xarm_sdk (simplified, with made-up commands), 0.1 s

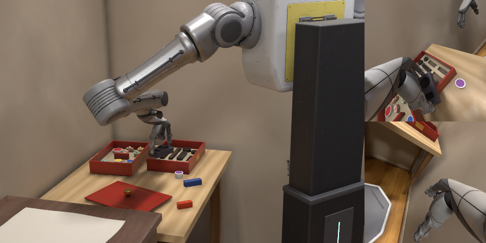R 224 -245 766, -12 -6 -99, 93 35 -14, 104, tips 9 -10 133, 25 112 135, 7 113 135, -11 113 131. L 461 248 896, 0 2 -100, -46 89 1, 57, tips 11 -1 134, 17 -100 136, 7 -49 67, -11 -47 60. Base. Camera -1106 1040 1519, 83 -47 -29, -50 -87 -2
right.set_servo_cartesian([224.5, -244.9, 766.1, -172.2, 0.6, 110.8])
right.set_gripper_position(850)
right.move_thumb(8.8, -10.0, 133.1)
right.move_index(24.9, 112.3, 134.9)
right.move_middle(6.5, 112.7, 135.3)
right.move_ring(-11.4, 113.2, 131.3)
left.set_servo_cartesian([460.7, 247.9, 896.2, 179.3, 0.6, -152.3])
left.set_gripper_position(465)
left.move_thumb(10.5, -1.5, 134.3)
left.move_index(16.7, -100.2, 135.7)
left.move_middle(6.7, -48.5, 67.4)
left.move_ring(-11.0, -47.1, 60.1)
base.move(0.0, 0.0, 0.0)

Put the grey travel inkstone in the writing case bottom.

right.set_servo_cartesian([224.3, -244.9, 766.0, -172.3, 0.6, 110.8])
right.move_thumb(8.8, -9.9, 133.1)
right.move_index(24.9, 112.2, 134.9)
right.move_middle(6.5, 112.7, 135.4)
right.move_ring(-11.4, 113.0, 131.4)
left.set_servo_cartesian([467.5, 239.5, 897.2, 179.5, -0.1, -168.3])
left.set_gripper_position(341)
left.move_thumb(10.6, -16.7, 134.9)
left.move_index(16.4, -85.5, 136.5)
left.move_middle(6.7, -48.5, 67.3)
left.move_ring(-11.0, -47.2, 60.1)
base.move(0.0, 0.1, 0.0)
